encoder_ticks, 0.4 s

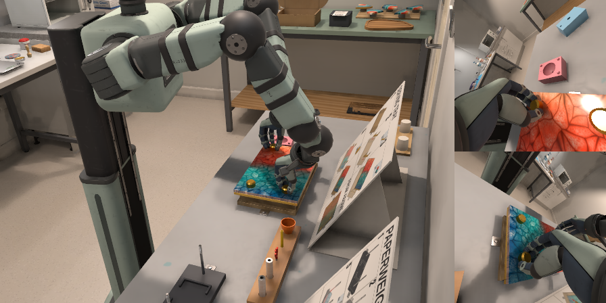R joints 111 5 3 87 -32 -45 -112, 433 -121 66, -1 0 -100, -61 79 0, 17, tips 11 25 104, 18 54 106, 3 54 105, -10 49 103. L joints 105 -14 39 86 68 -44 121, 383 96 66, -2 -1 -100, 61 -79 -1, 16, tips 14 -25 104, 18 -54 106, 3 -53 105, -11 -48 102. Torso joints 777. Base. Camera 497 -1035 700, -19 85 -49, 98 18 -7
3309,2108,2085,3037,1683,1538,779,17,11,25,104,18,54,106,3,54,105,-10,49,103,3248,1891,2492,3022,2824,1546,3429,16,14,-25,104,18,-54,106,3,-53,105,-11,-48,102,777,0,0,2048

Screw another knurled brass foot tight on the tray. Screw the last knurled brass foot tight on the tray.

3376,2251,2142,3288,1804,1974,1059,2,14,38,100,17,41,102,4,49,104,-10,48,103,3307,1830,2516,3243,2827,1869,3166,1,14,-43,98,17,-40,101,3,-49,103,-11,-49,102,776,0,0,2048
